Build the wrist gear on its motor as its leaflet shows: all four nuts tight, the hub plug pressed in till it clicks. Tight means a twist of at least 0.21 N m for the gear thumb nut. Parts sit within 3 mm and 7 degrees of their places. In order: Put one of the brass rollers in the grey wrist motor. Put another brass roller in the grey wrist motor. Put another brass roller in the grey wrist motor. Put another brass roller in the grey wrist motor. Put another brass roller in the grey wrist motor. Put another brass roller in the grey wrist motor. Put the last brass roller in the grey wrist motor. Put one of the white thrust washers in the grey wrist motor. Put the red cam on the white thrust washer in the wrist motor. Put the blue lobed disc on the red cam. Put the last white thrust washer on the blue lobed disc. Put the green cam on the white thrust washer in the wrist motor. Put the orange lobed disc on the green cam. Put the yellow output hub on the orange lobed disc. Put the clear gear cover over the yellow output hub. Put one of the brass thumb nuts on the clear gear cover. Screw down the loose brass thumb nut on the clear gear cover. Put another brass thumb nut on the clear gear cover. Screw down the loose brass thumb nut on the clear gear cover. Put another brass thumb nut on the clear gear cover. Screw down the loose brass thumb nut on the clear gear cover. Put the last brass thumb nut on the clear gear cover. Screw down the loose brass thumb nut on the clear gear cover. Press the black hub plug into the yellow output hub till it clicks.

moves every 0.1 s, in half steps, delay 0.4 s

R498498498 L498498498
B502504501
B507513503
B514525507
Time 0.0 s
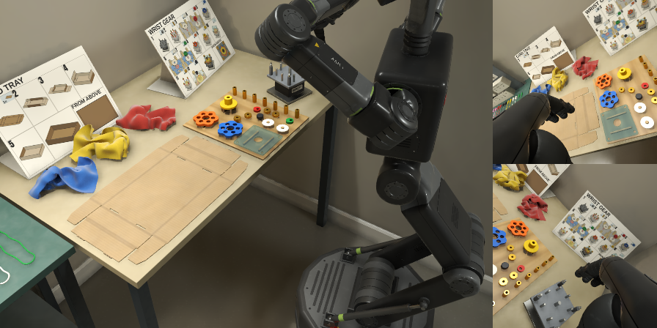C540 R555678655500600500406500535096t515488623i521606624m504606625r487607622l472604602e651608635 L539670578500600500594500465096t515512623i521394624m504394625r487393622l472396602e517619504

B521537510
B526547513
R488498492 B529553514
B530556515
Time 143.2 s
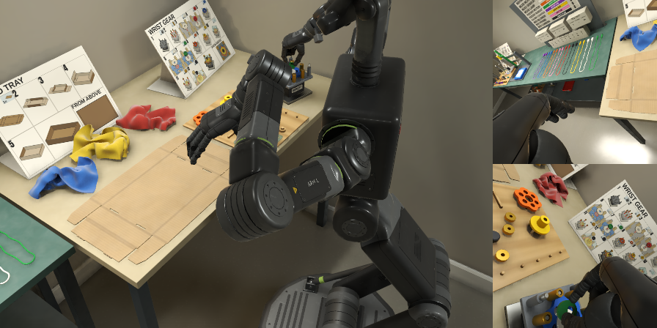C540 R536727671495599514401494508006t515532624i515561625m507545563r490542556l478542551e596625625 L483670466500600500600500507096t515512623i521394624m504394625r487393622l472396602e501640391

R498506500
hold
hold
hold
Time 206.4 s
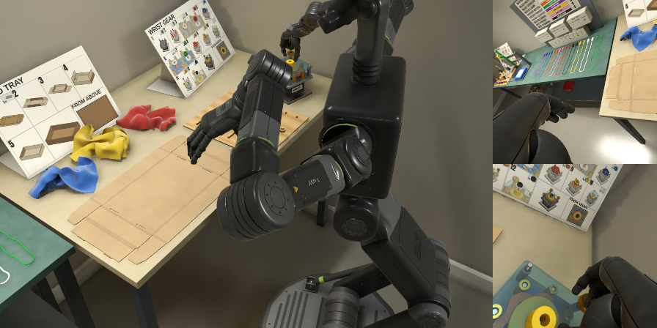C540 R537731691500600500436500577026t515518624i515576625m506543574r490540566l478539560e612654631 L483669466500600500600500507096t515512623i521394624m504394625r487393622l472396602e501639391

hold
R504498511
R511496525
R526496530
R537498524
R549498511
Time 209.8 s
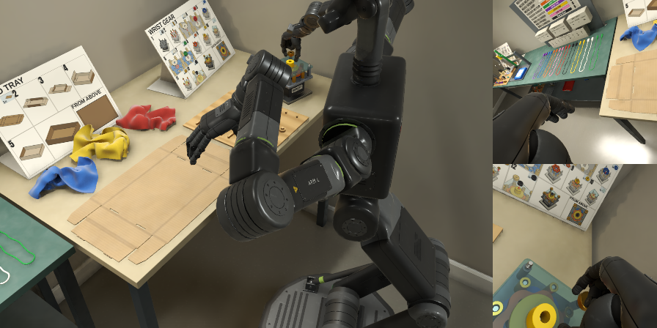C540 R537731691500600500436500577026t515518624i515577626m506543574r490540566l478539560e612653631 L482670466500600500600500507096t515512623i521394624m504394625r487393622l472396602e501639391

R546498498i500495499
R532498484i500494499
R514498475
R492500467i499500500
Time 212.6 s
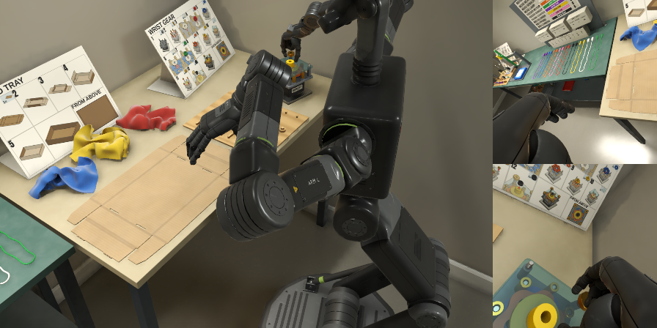C540 R536732691500600500436500577027t515518624i516577626m506543574r490540566l478539560e611651631 L482670466500600500600500507096t515512623i521394624m504394625r487393622l472396602e501639391

R549498501i499494500
R534498484
R513496473
R490498467i500499500
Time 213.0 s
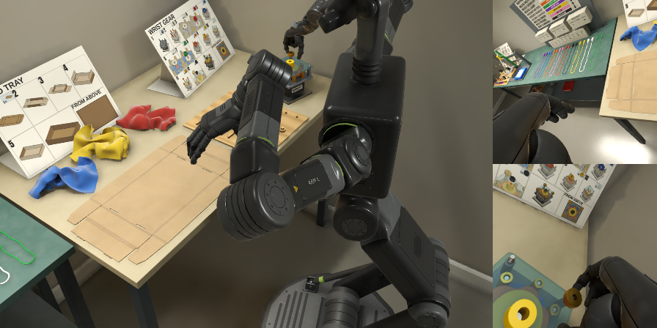C540 R543731697500600500436500577029t515518624i515581625m506543574r490540566l478539560e612652631 L483670466500600500600500507096t515512623i521394624m504394625r487393622l472396602e501639391

R472500468i500501500
R457500475
R444500482
R442500496i501508501
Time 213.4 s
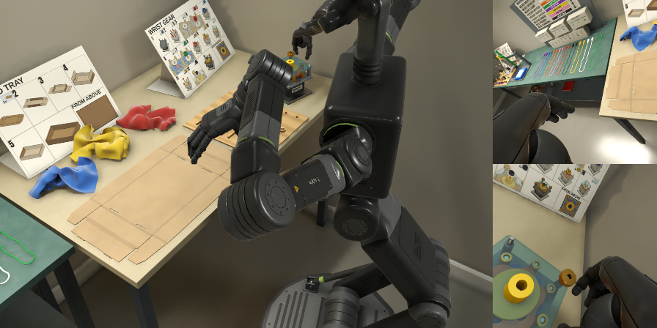C540 R548731694500600500437500577026t515518624i515574625m506543574r490540566l478539560e615649629 L483669466500600500600500507096t515512623i521394624m504394625r487393622l472396602e501639391

R455502510i500511501
R476500513i500504500
R492498503i499500500
Ri500498500
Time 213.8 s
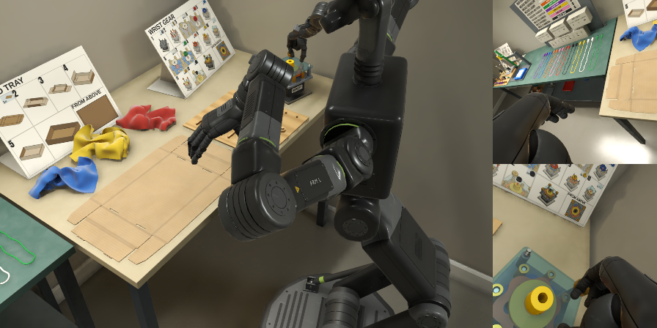C540 R539731689500600500437500577025t515518624i515573625m506543574r490540566l478539560e612649630 L483670465500600500600500507096t515512623i521394624m504394625r487393622l472396602e501639391

Ri500498500
hold
hold
R501500514
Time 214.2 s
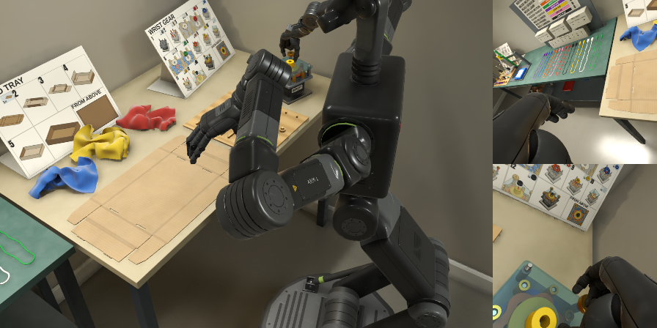C540 R536732691500600500436501577027t515518624i515577625m506543574r490540566l478539560e611651632 L483669466500600500600500507096t515512623i521394624m504394625r487393622l472396602e501639391

R509500527
R524498530
R537496524
R549498511
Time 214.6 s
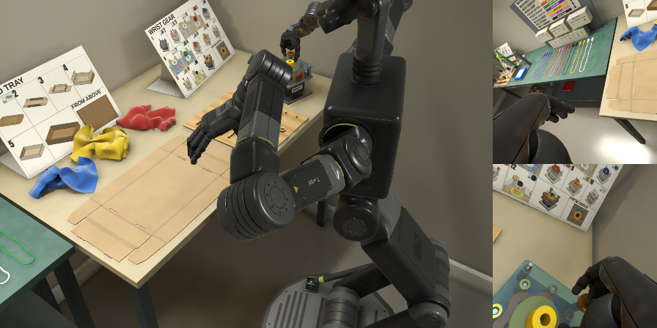C540 R537732692500600500436500577026t515518624i515575625m506543574r490540566l478539560e611651632 L483669466500600500600500507096t515512623i521394624m504394625r487393622l472396602e501639391

R549498499
R535498481i500495500
R515496473
R492498467i500499500
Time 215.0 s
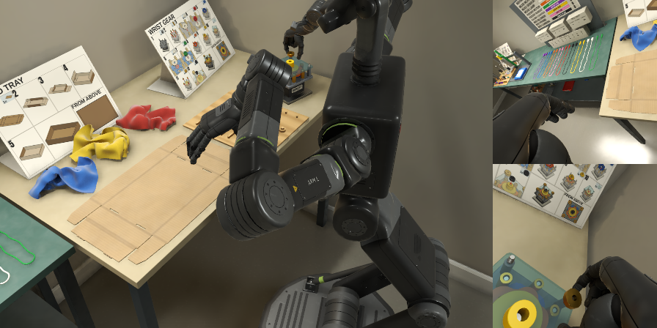C540 R542731697500600500436500577028t515518624i515580626m506543574r490540566l478539560e611652632 L482670466500600500600500507096t515512623i521394624m504394625r487393622l472396602e501639391

R470500469500500500500
R455500476i500501500
R444500482
R445500498i500508501
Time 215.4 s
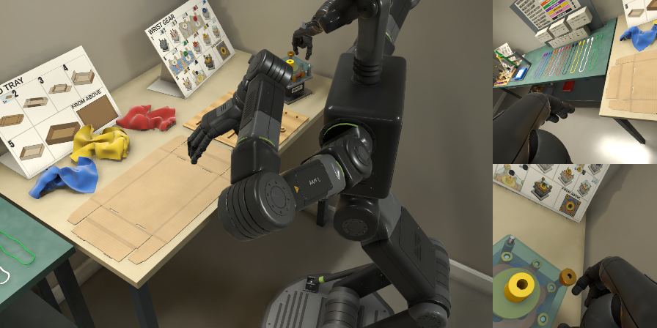C540 R548731693500600500437500577026t515518624i515574625m506543574r490540566l478539560e615647628 L483669466500600500600500507096t515512623i521394624m504394625r487393622l472396602e501639391

R458502514i500510501
R480500526i500504500
R503498530i499500500
R525496528i500498500
